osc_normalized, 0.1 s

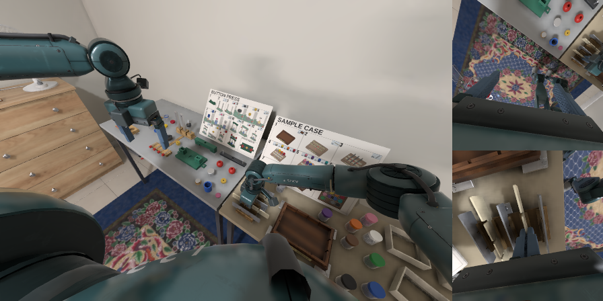R 433 13 816, -1 0 -100, -94 34 1, 2. L 373 338 1128, 0 0 -100, 0 -100 0, 110. Base. Head 16 43. Camera 109 23 1404, 71 20 -68, 28 -96 0

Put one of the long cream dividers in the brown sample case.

[-0.008, -0.021, 0.067, 0.000, 0.000, 0.000, 1.00, 0.000, 0.000, 0.000, 0.000, 0.000, 0.000, -1.00, 0.000, 0.000, 0.000, 0.000, 0.000]
